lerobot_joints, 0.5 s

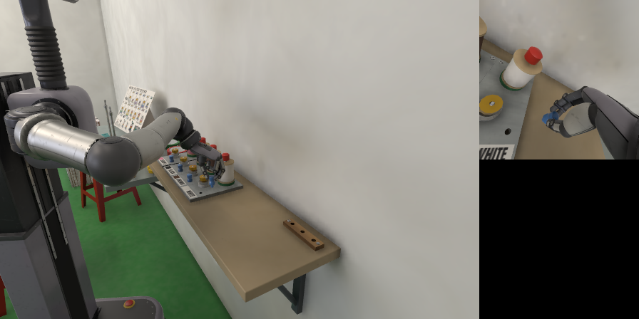R joints 86 42 92 124 -130 -89 87, 463 -38 86, 0 0 -100, 100 -9 0, 11, tips 12 27 104, 20 49 105, 5 51 105, -9 36 47. Torso joints 763. Base. Camera 491 -835 462, 7 92 -38, 100 -7 -1
{"j1.pos": 85.9, "j2.pos": 42.1, "j3.pos": 91.5, "j4.pos": 124.3, "j5.pos": -130.4, "j6.pos": -89.3, "j7.pos": 87.5, "grip.pos": 13, "thumb_x.pos": 11.7, "thumb_y.pos": 27.2, "thumb_z.pos": 104.4, "index_x.pos": 20.2, "index_y.pos": 49.3, "index_z.pos": 105.0, "middle_x.pos": 5.3, "middle_y.pos": 51.3, "middle_z.pos": 105.0, "ring_x.pos": -8.7, "ring_y.pos": 36.4, "ring_z.pos": 46.5, "t1.pos": 762.7, "forward.pos": 0.0, "left.pos": 0.0, "turn_left.pos": 0.0}

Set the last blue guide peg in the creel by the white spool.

{"j1.pos": 83.6, "j2.pos": 36.3, "j3.pos": 87.3, "j4.pos": 128.4, "j5.pos": -134.6, "j6.pos": -92.7, "j7.pos": 96.5, "grip.pos": 0, "thumb_x.pos": 12.9, "thumb_y.pos": 41.0, "thumb_z.pos": 99.2, "index_x.pos": 18.8, "index_y.pos": 42.9, "index_z.pos": 102.7, "middle_x.pos": 5.0, "middle_y.pos": 44.4, "middle_z.pos": 102.2, "ring_x.pos": -8.7, "ring_y.pos": 36.5, "ring_z.pos": 46.5, "t1.pos": 762.7, "forward.pos": 0.0, "left.pos": 0.0, "turn_left.pos": 0.0}
